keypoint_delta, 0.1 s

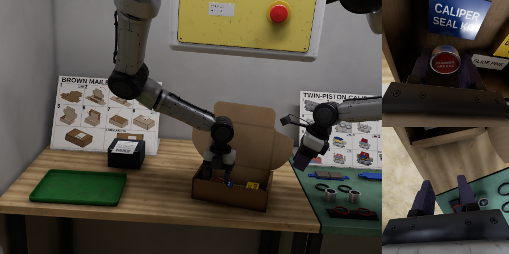R 364 505 1173, -33 94 9, 28 0 96, 40. L 123 605 1227, 0 100 0, 96 0 -26, 47. Base. Camera 664, 2 33 94, 100 -6 0

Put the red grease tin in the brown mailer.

R500500500501500500501500500 L500529500508500498492500502 B500500500
